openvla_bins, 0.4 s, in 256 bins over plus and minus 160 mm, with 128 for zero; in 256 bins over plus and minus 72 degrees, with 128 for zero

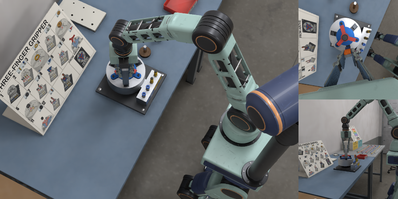R -89 -101 1845, -1 40 92, 100 -4 3, 23. Base. Camera 1849, 1 -39 -92

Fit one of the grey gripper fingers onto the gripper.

128 131 135 128 128 128 0 128 128 128
